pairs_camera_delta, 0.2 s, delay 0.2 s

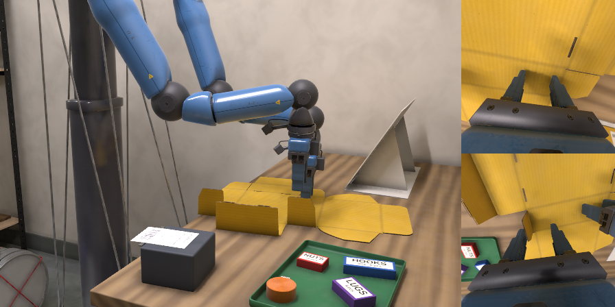R 175 72 1207, 1 95 31, 27 -30 91, 50. L 223 119 1391, -1 98 22, 27 -21 94, 50. Base. Camera 454, 1 -97 -23

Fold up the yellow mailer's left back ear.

R: position x=+13 y=+26 z=+53 rotation rx=-4.6 ry=-0.3 rz=+1.2 | L: position x=+18 y=-18 z=+61 rotation rx=-2.5 ry=-0.3 rz=+0.8 | base forward=-1 left=+0 turn_left=+0.0
